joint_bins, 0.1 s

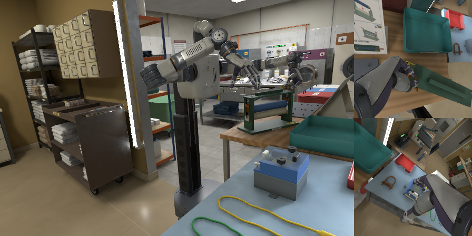R joints 89 72 -63 114 -104 86 -140, 518 -340 324, 0 0 -100, 100 0 0, 96, tips 15 -12 123, 21 106 124, 4 106 125, -13 107 122, -28 104 102. L joints 79 69 -72 94 114 -75 55, 519 273 234, -40 -74 -54, -77 -4 63, 0, tips 15 -36 125, 16 -58 125, 7 -44 66, -10 -42 59, -22 -41 53. Torso joints 730. Base. Camera 912 -1178 444, -66 70 -26, 74 67 -8

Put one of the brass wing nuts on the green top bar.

128 128 128 128 128 128 128 255 128 128 128 128 128 128 128 128 128 128 128 128 128 128 128 128 128 128 129 128 128 129 1 128 128 128 128 128 128 128 128 128 128 128 128 128 128 128 128 128 128 128
